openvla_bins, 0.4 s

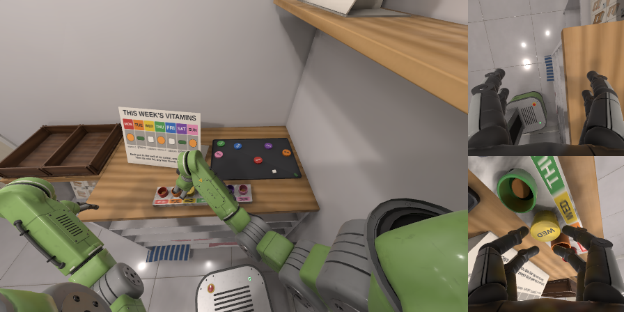R -218 143 711, -32 48 82, -47 67 -58, 53, tips 18 -35 147, 18 34 146, -18 20 143, -18 -20 144. L -560 249 553, -28 60 75, 10 -75 65, 126, tips 18 74 147, 18 -74 147, -18 -74 147, -18 74 147. Base. Camera 695, 0 -65 -76

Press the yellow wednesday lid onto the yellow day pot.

128 126 126 128 128 128 117 128 129 128 128 127 128 128 134 129 128 122 129 128 128 128 128 128 128 255 128 128 128 128 128 128 128 128 128 128 128 128 128 128 128
